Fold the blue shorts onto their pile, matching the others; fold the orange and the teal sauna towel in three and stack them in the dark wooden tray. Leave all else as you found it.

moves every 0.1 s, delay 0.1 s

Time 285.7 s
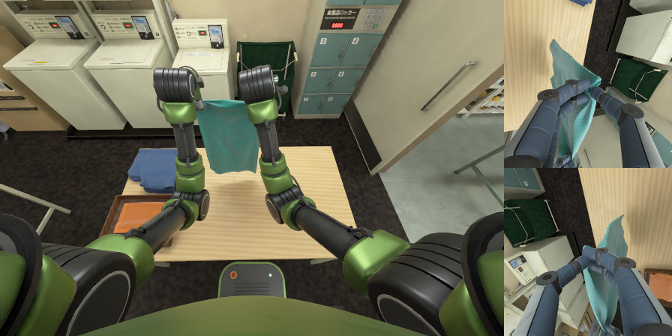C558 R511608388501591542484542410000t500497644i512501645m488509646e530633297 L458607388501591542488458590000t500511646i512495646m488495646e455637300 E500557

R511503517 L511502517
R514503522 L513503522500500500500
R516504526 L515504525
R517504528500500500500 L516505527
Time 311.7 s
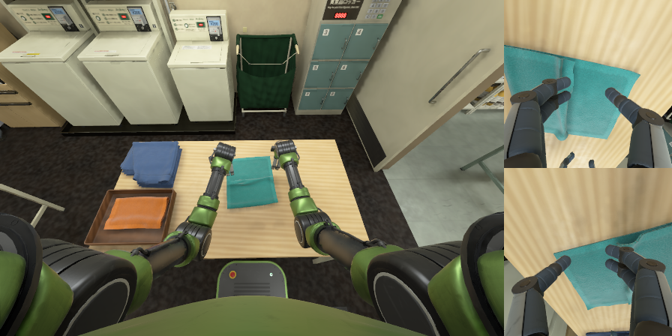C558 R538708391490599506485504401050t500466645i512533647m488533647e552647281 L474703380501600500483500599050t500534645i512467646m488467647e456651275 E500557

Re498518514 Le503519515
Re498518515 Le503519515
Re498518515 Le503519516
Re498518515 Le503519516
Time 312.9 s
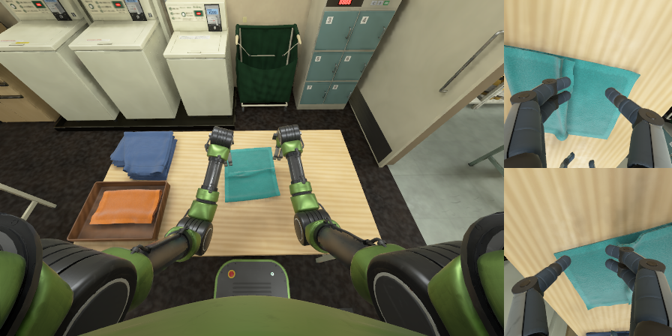C558 R538687391490599506485504401050t500466645i512533647m488533647e552647283 L474682380501600500483500599050t500534645i512467646m488467647e457650279 E500557

hold
R497501500500500499500t500498500i500502500m500502500 L500502502t500502500i500498500m500498500
R494501503 L499503506501500501500
R490501506499499498500 L498504512
R487501509499498497500 L498506517
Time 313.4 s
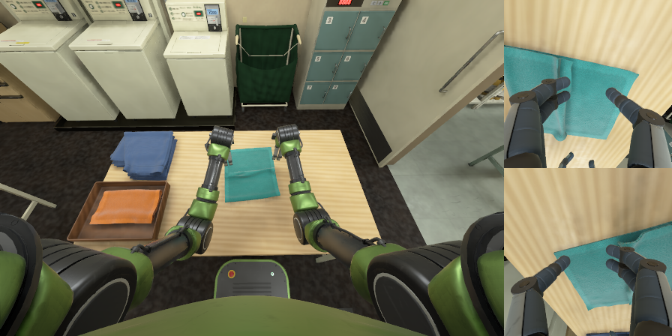C558 R536687392491599506485504401053t500464645i512535647m488534647e551647284 L474683382500600500483500599053t500536645i512466646m488466647e457650280 E500557

R485501512499498496500 L498508522501501500500
R484503514500498495500 L498510525502501500500
R485503515500498495500 L497512525
R488505515499498495500 L497513524502501500500
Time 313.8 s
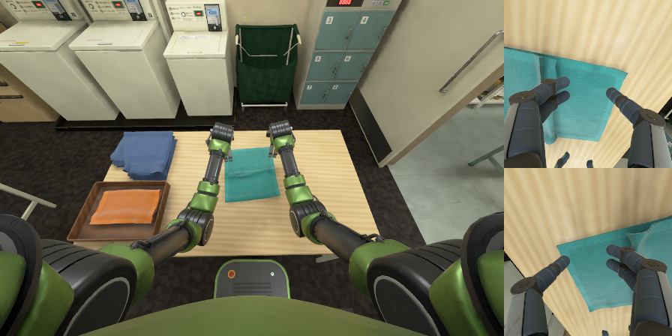C558 R531688397496600504488504401054t500464645i512535647m488535647e548644289 L474685390500600501484499599054t500536645i512465646m488466646e457647285 E500557

R492506515498498496500 L498514524501501500500
R495508515496498497500 L498515523499501500500
R497511515495499499500 L498516520496500499500
R499513513494499500500 L498515517495500499500
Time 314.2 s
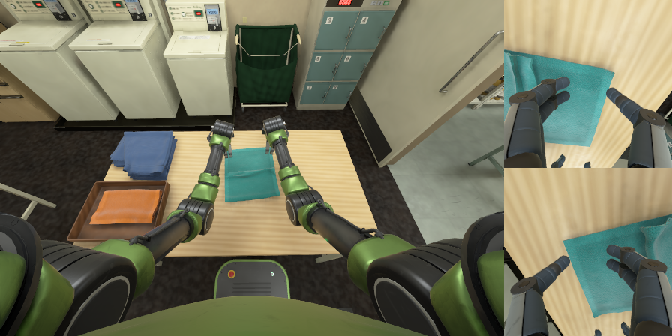C558 R529691403500600500491500400054t500464645i512535647m488535647e545639296 L473691399500600501485499599054t500536645i512465646m488465646e458643292 E500557

R500513509495500500500 L499512512495500499500
R500510505496500500500 L499509508496500500500
R500506501 L500505503
hold
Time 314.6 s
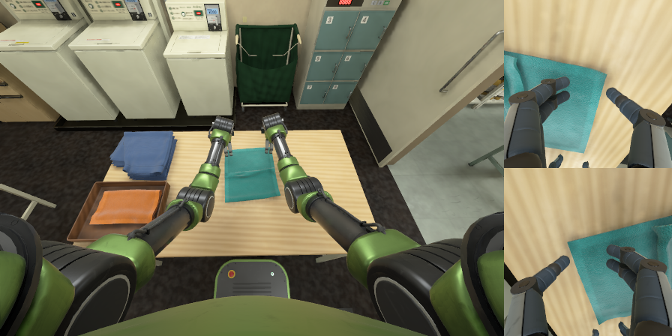C558 R528695407500600494491494401054t500464645i512535647m488535647e544632304 L473695403500600494485506599054t500536645i512465646m488465646e459637300 E500557

hold
L500500498
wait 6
R501501498 L500501498
R501503499 L500503499
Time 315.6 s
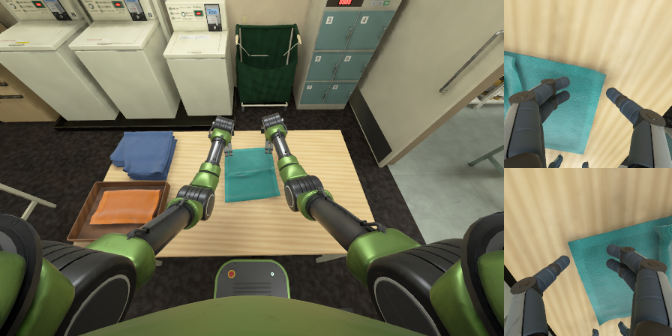C558 R528695407500600494491494401054t500464645i512535647m488535647e544631305 L473695403500600494484506599054t500536645i512465646m488465646e459636301 E500557

R501505499 L500506499
R501507499 L500508499
R500509499500500500500 L500510499
R500511498 L500511499
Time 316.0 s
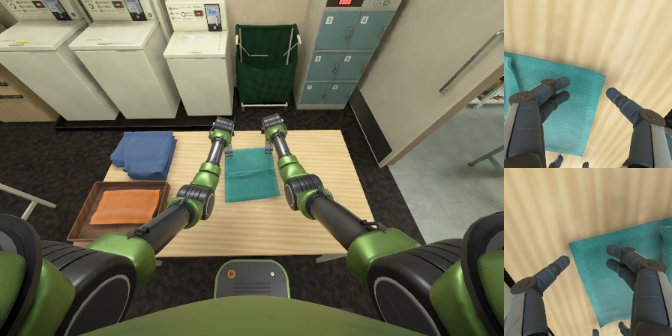C558 R529697408500600494491494401054t500464645i512535647m488535647e544630306 L473697404500600494484506599054t500536645i512465646m488465646e459636301 E500557

R500510497 L499510498
R501509497 L499510497
R501507496 L499507497
R501505497e498483517 L500506498
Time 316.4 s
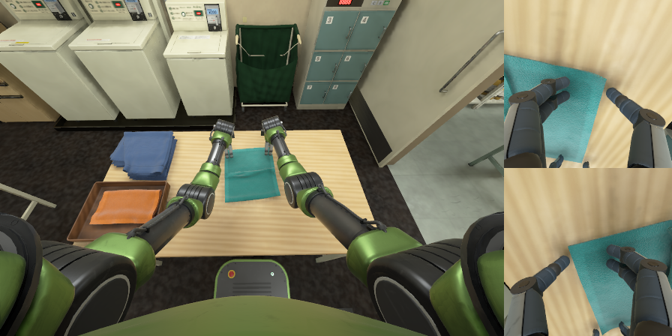C558 R528701408500600493491493401054t500464645i512535647m488535647e544629307 L473701404500600494484506599054t500536645i512465646m488465646e459636302 E500557

R501502496
L500501498
hold
hold
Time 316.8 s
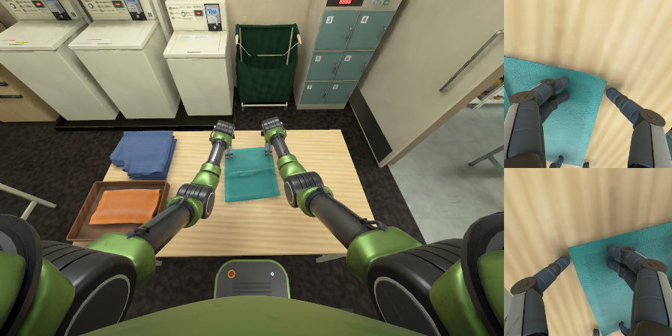C558 R528702408500600494491494401054t500464645i512535647m488535647e544629307 L473702404500600494484506599053t500536645i512465646m488465646e459635302 E500557

hold
hold
L500501498
Rt500499501
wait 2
Rt500505500i500495500m500495500 Lt500495500i500505500m500505500
R501501496
Rt500505500i500495500m500495500 L500501498
R501501496t500505500i500495500m500495500 Lt500495500i500505500m500505500
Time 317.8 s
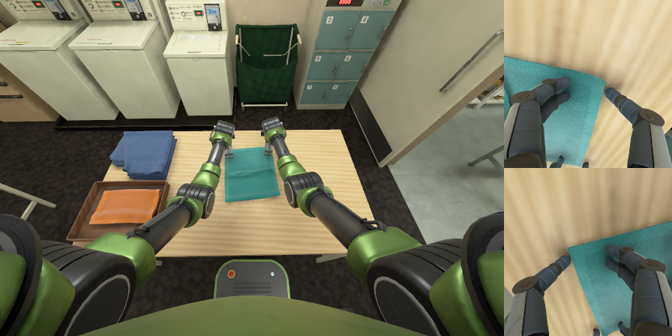C558 R528701408500600494491494401049t500466646i512532647m488532647e544629307 L473702404500600494484506599049t500534645i512468646m488468647e459635302 E500557

Rt500506500i500495500m500495500 Lt500495500m500505500
Ri500495500m500495500 Li500505500m500505500
Rt500506500i500495500m500495500 Lt500495500i500505500m500505500
Rt500506500i500495500m500495500 Lt500495500m500505500
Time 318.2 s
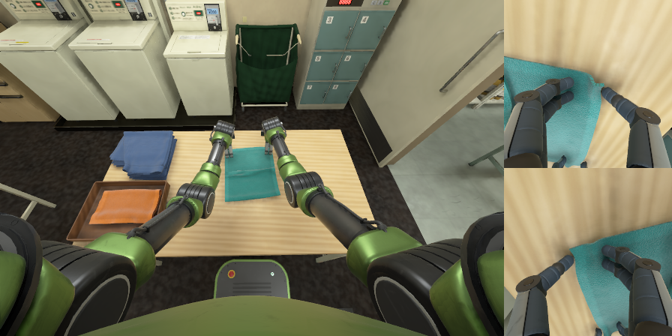C558 R529702408500600494491494401039t500471646i512528647m488527647e544629307 L473702404500600494484506599040t500529645i512472646m488472647e459635302 E500557

Rt500506500i500495500m500495500 Li500505500m500505500
Rt500506500i500495500m500495500 Lt500495500i500505500m500505500
Rt500506500i500495500m500495500 Lt500495500m500505500
Rt500506500i500495500m500495500 Li500505500m500505500
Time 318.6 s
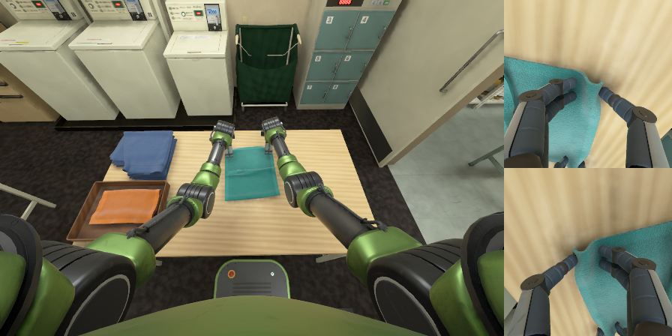C558 R528702408500600494491494401029t500477646i512523647m488522647e544629307 L473702404500600494484506599030t500524645i512476646m488477647e459635302 E500557

Rt500506500i500495500m500494500 Lt500495500i500505500m500505500
Rt500506500i500494500m500494500 Lt500495500m500505500
Rt500506500i500494500m500494500 Li500505500m500505500
Rt500506500i500494500m500494500 Lt500495500i500505500m500506500
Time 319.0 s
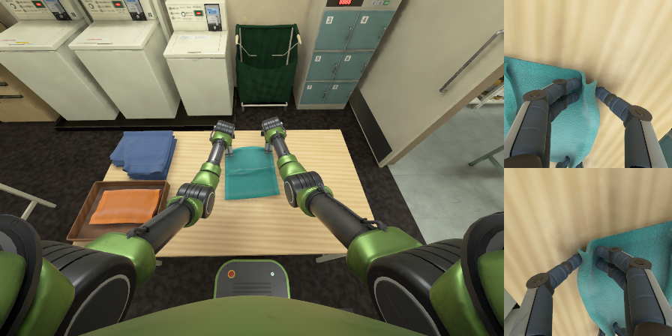C558 R528702408500600493491493401017t500484646i512518647m488518647e544628308 L473702404500600494484506599020t500518645i512481646m488481647e459635303 E500557

Rt500506500i500494500m500494500 Lt500495500i500505500m500506500
Rt500506500i500494500m500494500 Li500505500m500506500
Rt500506499i500494499m500493499 Lt500495500i500505500m500506500
Rt500507499i500493499m500493499 Lt500495500i500505500m500506500
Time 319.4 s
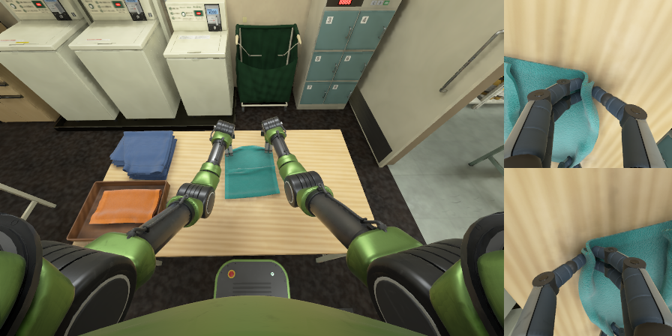C558 R528701408500600493491493401006t500490646i512513647m488513647e544628308 L473702404500600494484506599010t500513645i512485647m488486647e459635303 E500557

Rt500507499i500493499m500497499 Lt500495500i500505500m500506499
Rt500503499i500497499m500497499 Lt500495500i500505500m500507499
Rt500512494i500490496m500489496 Lt500494499i500506499m500502499
Rt500520489i500483493m500482493 Lt500498499i500507499
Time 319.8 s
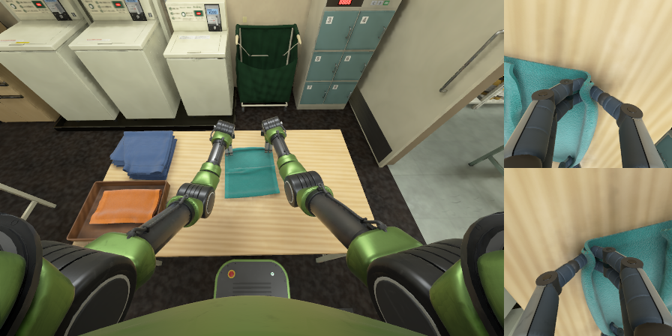C558 R528701408500600493491493401003t500491647i512512648m488512648e544628308 L473701405501600494484506599004t500509646i512488648m488489648e459635303 E500557

Rt500525485i500479490m500478490 Lt500493497i500506498m500507498
Ri500480491 Lt500485493i500512495m500513495
Rt500523487 Lt500478488i500518492m500519492
Lt500477487i500519491m500520491
L499502498
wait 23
R501498496 L499499497
R501495495 L500495496
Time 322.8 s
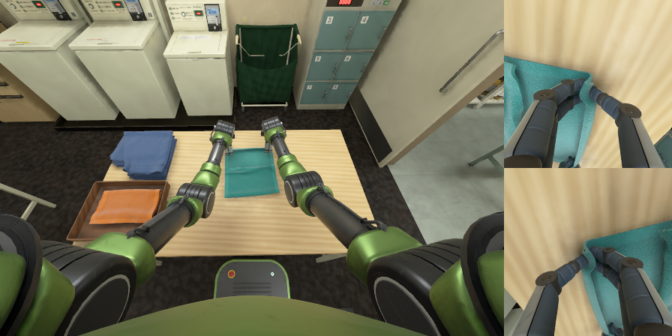C558 R528701408500600493491493401000t500493646i512510647m488511647e544628308 L473702405500600494484506599000t500507645i512490647m488490647e459635303 E500557

R501490493501500500500 L500490494501500500500
R501484491502500500500 L501485491502500500500
R501481487502500500500 L501482487
R501480484502500500500 L501480483502500501500
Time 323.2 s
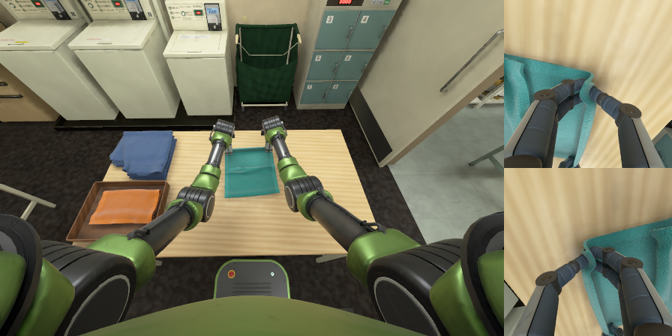C558 R528698406500600494491494401000t500493646i512510647m488510647e544631304 L473698402501600495484505599000t500507645i512490647m488490647e459637300 E500557

R502481481502500500500 L501481480
R502482479 L501482479501500500500
R502483478501500499500 L501483478501500500500
R502484477501500499500 L501483477501500500500
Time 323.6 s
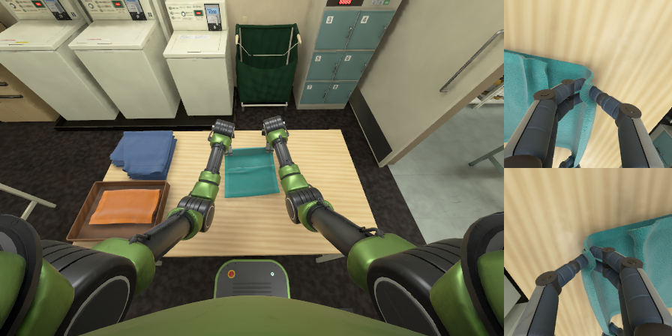C558 R529691400500600497491497400000t500493646i512510647m488510647e545638297 L474691396500600497484503599000t500507645i512490647m488490647e458642294 E500557

R502484477501500500500 L501483476
R502483477501500500500 L501482476501500500500
R502481477501500500500 L501482476
R502481477 L502481477501500501500
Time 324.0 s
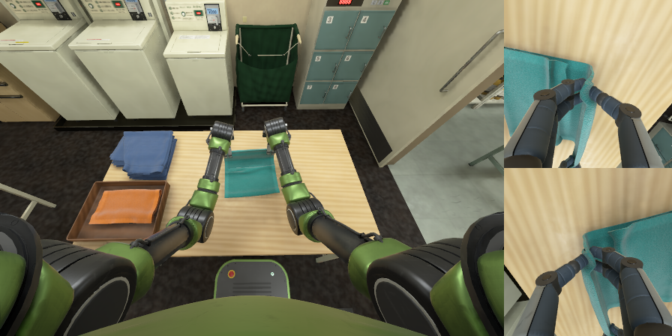C558 R529685393500600498491498400000t500493646i512510647m488510647e546643291 L474685388500600499484501599000t500507645i512490647m488490647e457646287 E500557

R502482477 L502481477
R502485477501500500500 L501484477
R501490477 L501490477501500500500
R501496477 L501497477
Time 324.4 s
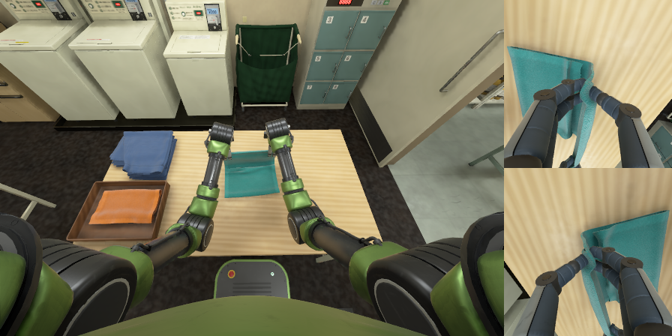C558 R530679385500600500491500400000t500493646i512510647m488510647e547646285 L474678381500600500484500599000t500507645i512490647m488490647e457649281 E500557

R502504477 L502504477
R502511477 L502511477
R502516478 L501516477
R502519478 L501519477
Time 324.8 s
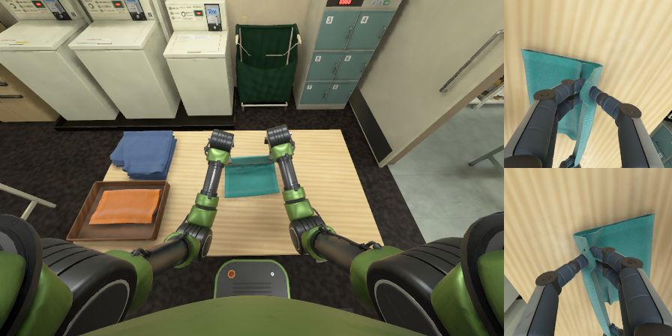C558 R530680378500600500491500400000t500493646i512510647m488510647e548650278 L475680373500600500484500599000t500507645i512491647m488490647e456652275 E500557

R502520478 L501521476
R502519477 L501520477
R502518477 L501519477
R502518478 L501518478
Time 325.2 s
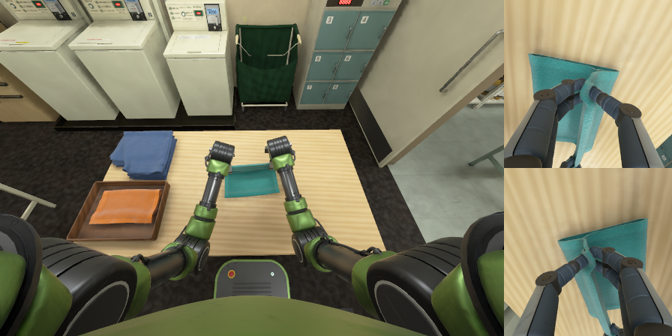C558 R530687370500600500491500400000t500493646i512510647m488510647e550653270 L475687366500600500484500599000t500507645i512491647m488490647e454655266 E500557

R502518478 L502518478
R501518479 L501518478
R501516481 L501517480
R501515483 L501515482
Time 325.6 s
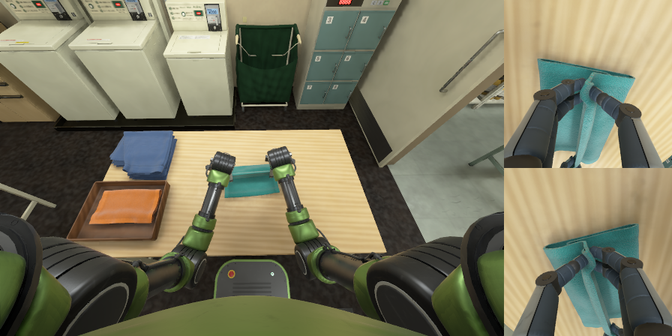C558 R531693363500600500491500400000t500493646i512510647m488510647e551655262 L476693358500600500484500599000t500507645i512491647m488490647e452656259 E500557

R501511486 L501511486
R501508490 L501508489
R501505493 L500505493
hold
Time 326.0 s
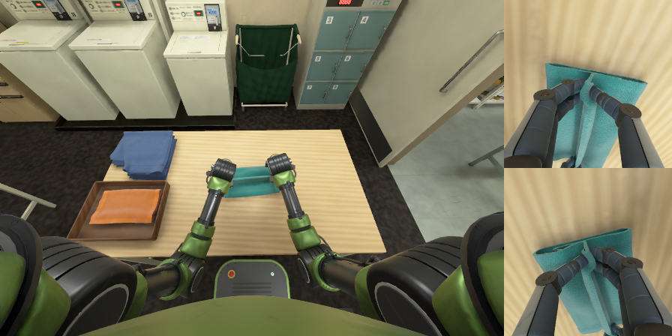C558 R531697359500600500491500400000t500493646i512510647m488510647e553656257 L476697354500600500484500599000t500507645i512491647m488490647e451657254 E500557

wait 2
R500500498m500481491 L500501498t500479488i500517492m500518492
R500500496t500512493i500490495m500489495 L500501496t500489493i500509495m500510495
R501500494t500492499i500507499m500506499 L500500494t500508499i500492499m500493499
R501500492t500478500i500518500m500518500 L500500492t500521500i500481500m500482500
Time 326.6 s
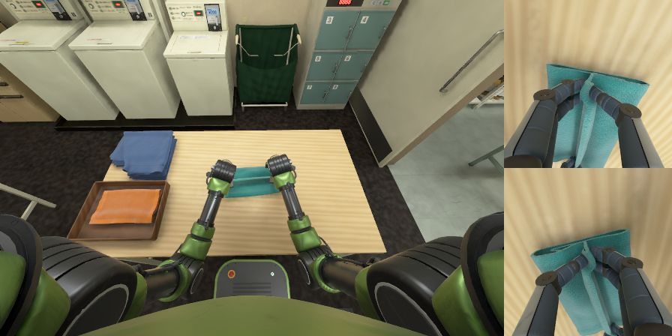C558 R531697358500600500491500400000t500493646i512510647m488510647e553657256 L476697353500600500484500599000t500508645i512491647m488490647e451657252 E500557

R501500492t500477500i500521500m500521500 L501500492t500524501i500479500m500479500
R500500491t500480500m500517500 L501500491t500520501
R500500491t500491500i500507500m500508500 L501500491t500508500i500493500m500492500
R500500491t500497500m500502500 L501500491m500498500
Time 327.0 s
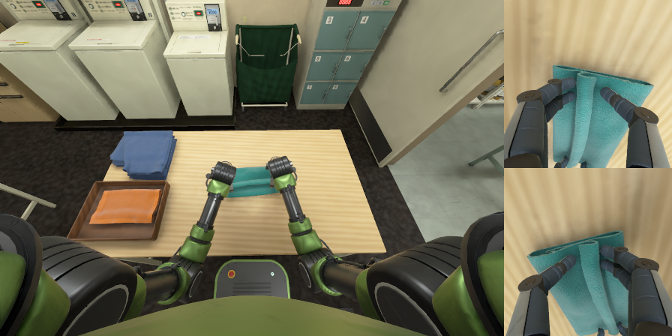C558 R531697356500600500491500400040t500471645i512528647m488528647e553657254 L476697351500600500484500599041t500530645i512472646m488472647e450658251 E500557

R500500490 L501500490t500499500
R501500489t500501500 L501500489
R501500488 L501500488
R501500487 L501500487
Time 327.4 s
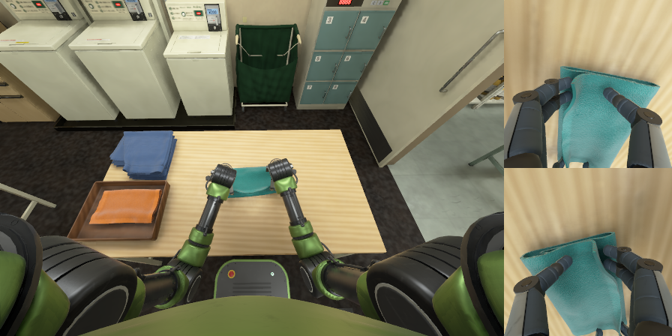C558 R531697353500600500491500400045t500468645i512530647m488530647e554657251 L476697348500600500484500599044t500531645i512470646m488470647e449658248 E500557

R501500486 L501500486
R501501485 L501501485
R501501485 L501501485
R501501485 L501501485
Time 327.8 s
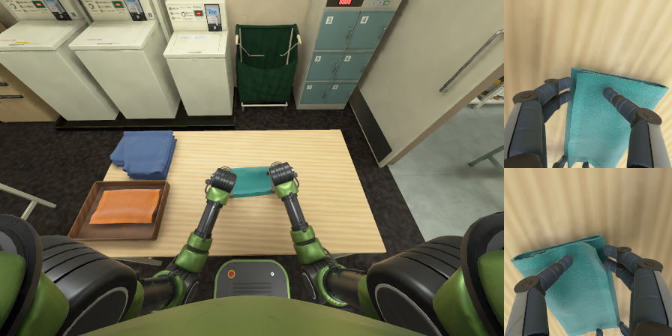C558 R532696348500600500491500400044t500469645i512530647m488530647e555658247 L476697344500600500484500599044t500531645i512470646m488470647e448658244 E500557

R501500486 L501500485
R501499487 L501499486
R500498488 L501498489
R500497490 L501496491
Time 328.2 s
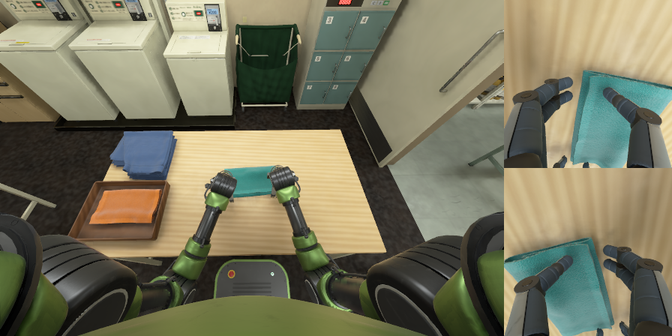C558 R532696344500600500491500400044t500469645i512530647m488530647e557658243 L476696339500600500484500599044t500531645i512470646m488470647e446658240 E500557

R500494494 L501494494
R500493497 L501493496
R500495498 L501495498
hold
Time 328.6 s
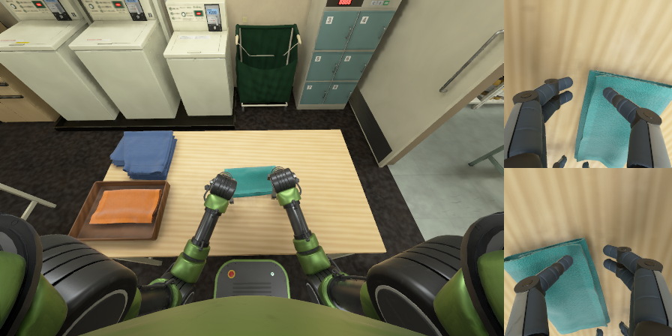C558 R532694342500600500491500400044t500469645i512530647m488530647e557658242 L477694337500600500484500599044t500531645i512470646m488470647e446658239 E500557

hold
L500500499
hold
R500500499t500496500i500504500m500504500 Lt500505500i500496500m500496500
R499500500t500489500i500511500m500511500 L500500500t500511500i500489500m500489500
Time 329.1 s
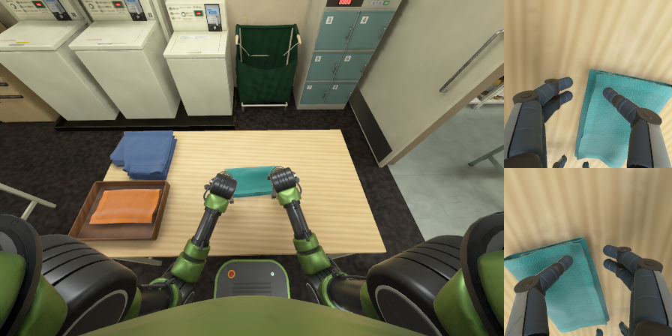C558 R532694342500600500491500400044t500469645i512530647m488530647e557658242 L477694337500600500484500599044t500531645i512470646m488470647e446658239 E500557

R498500500501499500500m500510500 L501500502501501500500
R498500502502499500500 L501500504
R497500503503499500500 L501500506502501501500
R497500504503499499500 L501501508503501501500
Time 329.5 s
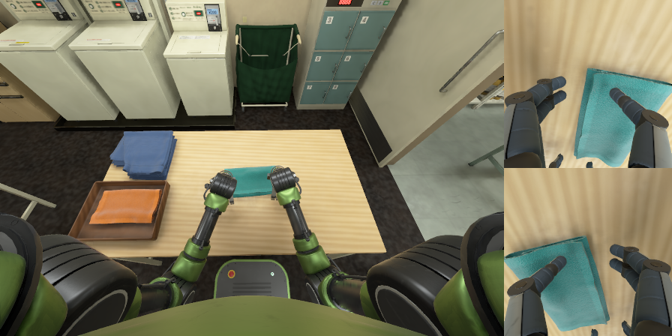C558 R532693342500600501492501400064t500459645i512540647m488540647e557658242 L477693338500600501485499599065t500541645i512460646m488460647e446658240 E500557

R497501506503498499500 L501502509504501501500
R498503508504497500500 L500503509504501501500
R499506509505497500500 L499505509505501501500
R500508507504498500500 L499508507504500500500
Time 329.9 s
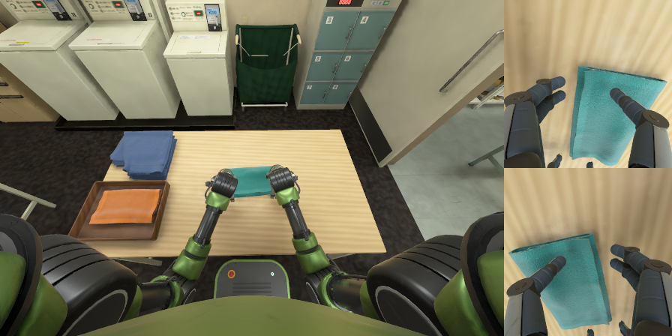C558 R531694345501600505494505400065t500458645i512541647m488540647e557658242 L477694342499600505486495599066t500542645i512459646m488459647e446658241 E500557

R500510505503498500500 L499510505503500500500
R500511503502499500500 L500511503502500500500
R500512501 L500512501502500500500
R500511500501500500500 L500512500
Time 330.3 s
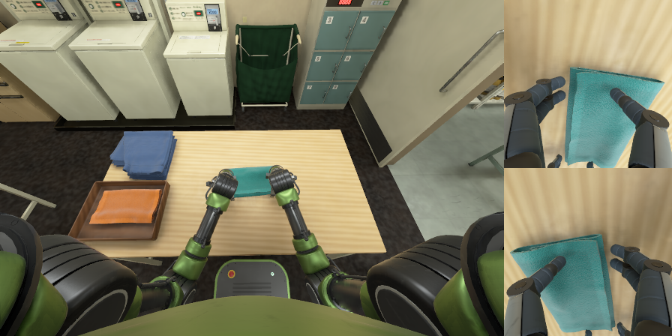C558 R531697348501600508496508400065t500458645i512541647m488540647e557658242 L477697344499600509486491599066t500542645i512459646m488459647e446658241 E500557

R500510499501500500500 L500510499
R499508499 L500508499
R499506499 L500506499
R500504499
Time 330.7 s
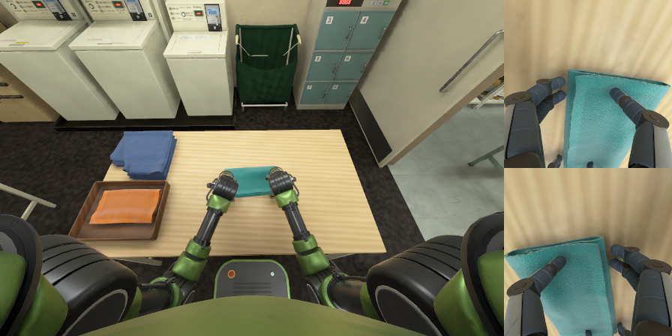C558 R531700348501600509496509400065t500458645i512541647m488540647e557658241 L477700344499600510486490599066t500542645i512459646m488459647e446658240 E500557

hold
hold
hold
R500502499t500505500i500495500m500495500 L501502499t500495500i500505500m500505500
L501503499
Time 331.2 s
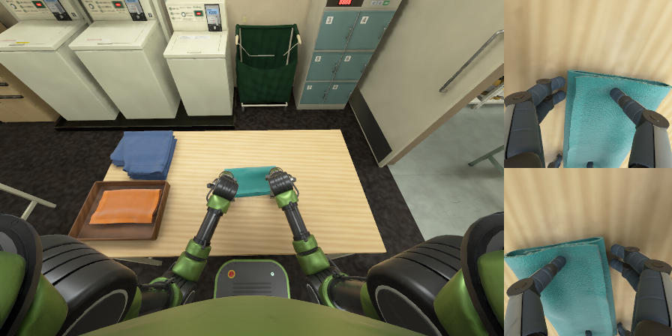C558 R531701348501600509496509401065t500458645i512541647m488540647e557658241 L477701344499600510486490599066t500542645i512459646m488459647e446658240 E500557

Rt500505500i500495500m500495500 Lt500495500i500505500m500505500
R500502498t500505500i500495500m500495500 L500502498t500495500i500505500m500505500
Rt500505500i500495500m500495500 Lt500495500i500505500m500505500
Rt500505500i500495500m500495500 Lt500495500i500505500m500505500
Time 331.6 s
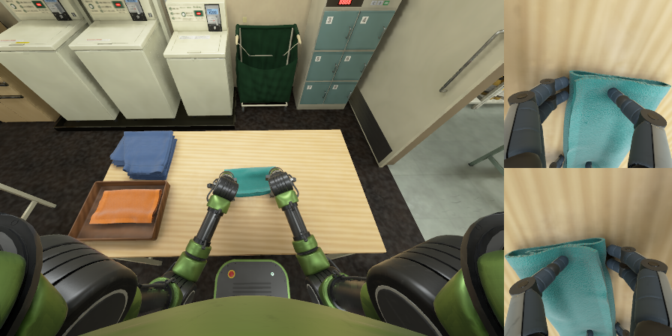C558 R531701348501600509496509401055t500463645i512535647m488535647e557658241 L477701344499599510486490599055t500537645i512465646m488465647e446658240 E500557

Rt500505500i500495500m500495500 Lt500495500i500505500m500505500
Rt500505500i500495500m500495500 Lt500495500i500505500m500505500
Rt500505500i500495500m500495500 Lt500495500i500505500m500505500
Rt500505500i500495500m500494500 Lt500495500i500505500m500505500
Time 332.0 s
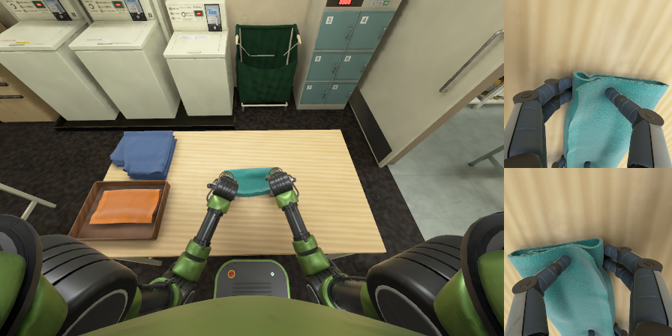C558 R531701348501600510496510401046t500466645i512530647m488529647e557658241 L477701344499599510486490599046t500534646i512470646m488470647e446658240 E500557

Rt500505500i500495500m500494500 Lt500495500i500505500m500505500
Rt500505500i500495500m500494500 Lt500495500i500505500m500505500
Rt500505500i500495500m500494500 Lt500495500i500505500m500505500
Rt500505500i500495500m500494500 Lt500495500i500505500m500505500
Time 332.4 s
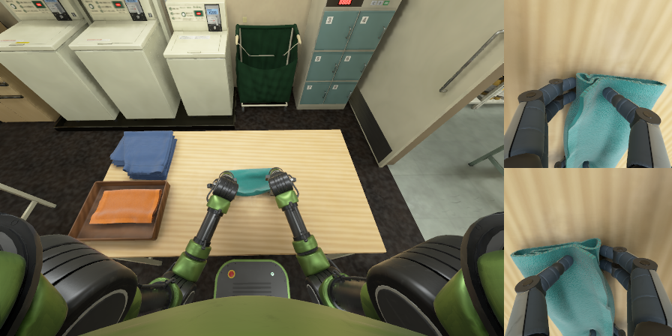C558 R531701348501600510496510401036t500470646i512524647m488523647e557658241 L477701344499599510486490599037t500530646i512476646m488476647e446658240 E500557

Rt500505500i500495500m500494500 Lt500495500i500505500m500505500
Rt500505500i500495500m500494500 Lt500494500i500505500m500505500
Rt500506500i500495500m500494500 Li500505500m500505500
Rt500506500i500495500m500494500 Lt500494500i500505500m500506500
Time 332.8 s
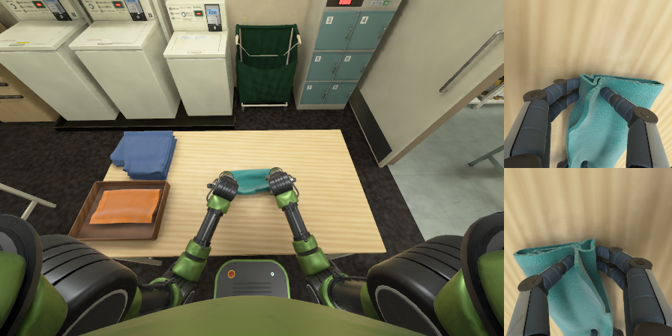C558 R531701348501600510496510401027t500473646i512518647m488516647e557658241 L477701344499599510486490599029t500527646i512481647m488481647e446658240 E500557

Rt500506500i500495500m500494500 Lt500494500i500505500m500506500
Rt500506500i500495500m500494500 Lt500498500i500505500m500506500
Rt500501499i500494499m500493499 Li500505500m500506499
Ri500494499m500493499 Lt500500499i500505500m500507499
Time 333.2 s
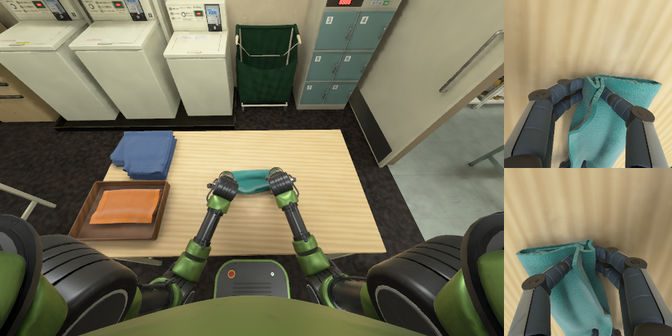C558 R531701348501600510496510401018t500477646i512514647m488511648e557658241 L477701345499599510486490599021t500524646i512486647m488486647e446658240 E500557

Ri500494500m500493499 Li500506499m500506499
Ri500495500m500494499 Li500506500m500506500
Rt500501500i500495500m500493499 Li500506500m500506500
Rt500500501i500494499 Li500505500m500506500
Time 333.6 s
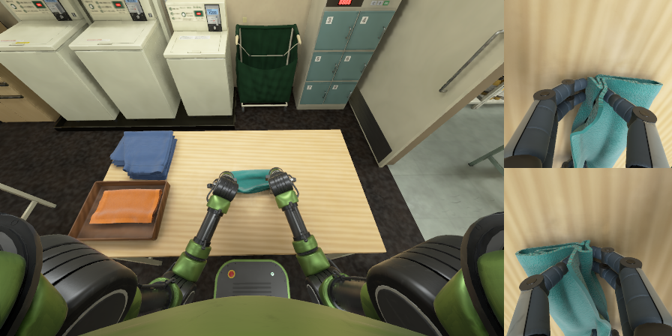C558 R531701348501600510496510401015t500475645i512509647m488506647e557658241 L477701344499599510486490599017t500525646i512491647m488491647e446658240 E500557

Ri500494499 Lt500499500i500507499m500507499
Rt500501500i500494500 Li500507499m500507499
Ri500494499 Lt500494498i500505497m500506497
Rt500510497i500494497m500492497 Lt500485495i500511494m500512494
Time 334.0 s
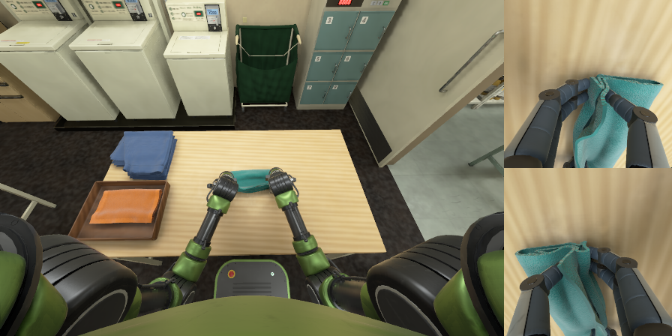C558 R531701348501600510496510401012t500474646i512504647m488503647e557658241 L477701344499599510486490599014t500526646i512495648m488495648e446658240 E500557

Rt500519493i500489493m500486493 Lt500477491i500516491m500517490
Rt500525490i500485491m500482490 Lt500477491i500516491m500517491
hold
Li500515492
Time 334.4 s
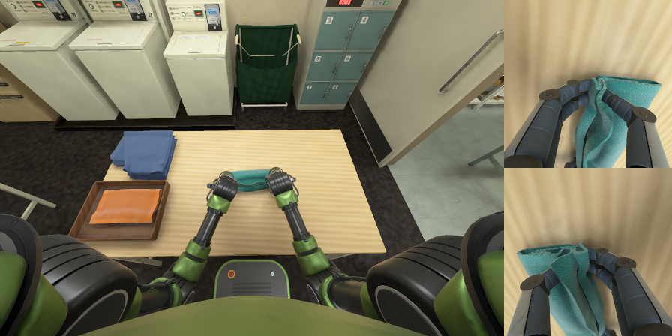C558 R531701348501600510496510401005t500478644i512501645m488500646e557658241 L477701344499599510486490599007t500522644i512498645m488498646e446658240 E500557

hold
hold
R500499500499500500500 L500498500499500500500
R500495501498501500500 L500495502498500500500
R500489503496501500500 L500489504496500500500
